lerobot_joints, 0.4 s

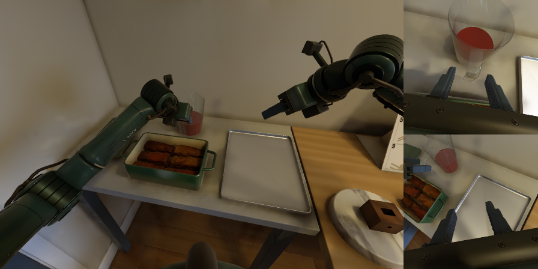R joints 71 57 -53 118 -107 77 25, 508 -192 1019, 56 32 -76, 50 -86 0, 53. L joints 55 16 -45 87 -151 82 30, 632 74 904, 62 -16 -77, -25 -97 -1, 53. Torso joints 331. Base. Head 0 40. Camera 114 0 1269, 77 0 -64, 0 -100 0
{"right_j1.pos": 71.4, "right_j2.pos": 57.1, "right_j3.pos": -53.1, "right_j4.pos": 117.6, "right_j5.pos": -107.0, "right_j6.pos": 77.0, "right_j7.pos": 25.3, "right_grip.pos": 48, "left_j1.pos": 55.2, "left_j2.pos": 15.8, "left_j3.pos": -45.3, "left_j4.pos": 86.6, "left_j5.pos": -150.7, "left_j6.pos": 81.6, "left_j7.pos": 29.8, "left_grip.pos": 48, "t1.pos": 331.1, "forward.pos": 0.0, "left.pos": 0.0, "turn_left.pos": 0.0, "pan.pos": 0.0, "tilt.pos": 39.9}

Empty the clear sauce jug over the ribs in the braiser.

{"right_j1.pos": 71.5, "right_j2.pos": 57.1, "right_j3.pos": -53.0, "right_j4.pos": 117.5, "right_j5.pos": -106.9, "right_j6.pos": 77.1, "right_j7.pos": 25.3, "right_grip.pos": 48, "left_j1.pos": 57.1, "left_j2.pos": 14.6, "left_j3.pos": -50.0, "left_j4.pos": 77.6, "left_j5.pos": -149.7, "left_j6.pos": 73.3, "left_j7.pos": 30.0, "left_grip.pos": 49, "t1.pos": 330.2, "forward.pos": -0.2, "left.pos": 0.0, "turn_left.pos": 0.0, "pan.pos": 0.0, "tilt.pos": 39.9}
